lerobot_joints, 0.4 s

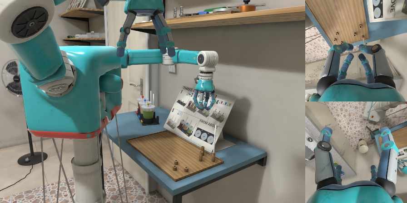R joints 111 92 -65 113 129 -115 -3, 302 -348 527, 0 0 -100, 54 84 0, 126, tips 0 -73 123, 72 0 123, 0 72 123, -72 0 123. L joints 84 42 -71 85 -88 91 125, 501 147 260, -2 -1 -100, 42 91 -1, 22, tips 0 18 123, 18 0 123, 0 -18 123, -18 0 123. Torso joints 576. Base. Camera 374 -874 549, -10 96 -25, 99 10 0
{"right_j1.pos": 110.9, "right_j2.pos": 92.3, "right_j3.pos": -65.0, "right_j4.pos": 112.5, "right_j5.pos": 128.9, "right_j6.pos": -114.6, "right_j7.pos": -2.9, "right_grip.pos": 100, "right_thumb_x.pos": 0.0, "right_thumb_y.pos": -72.6, "right_thumb_z.pos": 123.2, "right_index_x.pos": 72.4, "right_index_y.pos": 0.0, "right_index_z.pos": 123.3, "right_middle_x.pos": 0.0, "right_middle_y.pos": 72.4, "right_middle_z.pos": 123.3, "right_ring_x.pos": -72.4, "right_ring_y.pos": 0.0, "right_ring_z.pos": 123.3, "left_j1.pos": 83.6, "left_j2.pos": 41.5, "left_j3.pos": -70.9, "left_j4.pos": 85.1, "left_j5.pos": -87.6, "left_j6.pos": 91.2, "left_j7.pos": 125.4, "left_grip.pos": 18, "left_thumb_x.pos": 0.0, "left_thumb_y.pos": 17.6, "left_thumb_z.pos": 122.9, "left_index_x.pos": 18.2, "left_index_y.pos": 0.0, "left_index_z.pos": 123.2, "left_middle_x.pos": 0.0, "left_middle_y.pos": -17.9, "left_middle_z.pos": 123.1, "left_ring_x.pos": -17.9, "left_ring_y.pos": 0.0, "left_ring_z.pos": 123.0, "t1.pos": 576.4, "forward.pos": 0.0, "left.pos": 0.0, "turn_left.pos": 0.0}

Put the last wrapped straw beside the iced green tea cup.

{"right_j1.pos": 110.9, "right_j2.pos": 92.2, "right_j3.pos": -65.0, "right_j4.pos": 112.5, "right_j5.pos": 129.0, "right_j6.pos": -114.6, "right_j7.pos": -2.8, "right_grip.pos": 100, "right_thumb_x.pos": 0.0, "right_thumb_y.pos": -72.5, "right_thumb_z.pos": 123.2, "right_index_x.pos": 72.3, "right_index_y.pos": 0.0, "right_index_z.pos": 123.3, "right_middle_x.pos": 0.0, "right_middle_y.pos": 72.3, "right_middle_z.pos": 123.3, "right_ring_x.pos": -72.3, "right_ring_y.pos": 0.0, "right_ring_z.pos": 123.3, "left_j1.pos": 86.5, "left_j2.pos": 30.9, "left_j3.pos": -72.0, "left_j4.pos": 64.5, "left_j5.pos": -88.8, "left_j6.pos": 90.7, "left_j7.pos": 115.8, "left_grip.pos": 18, "left_thumb_x.pos": 0.0, "left_thumb_y.pos": 17.0, "left_thumb_z.pos": 122.2, "left_index_x.pos": 17.8, "left_index_y.pos": 0.0, "left_index_z.pos": 122.5, "left_middle_x.pos": 0.0, "left_middle_y.pos": -18.2, "left_middle_z.pos": 123.2, "left_ring_x.pos": -17.8, "left_ring_y.pos": 0.0, "left_ring_z.pos": 122.6, "t1.pos": 576.4, "forward.pos": 0.0, "left.pos": 0.1, "turn_left.pos": 0.0}
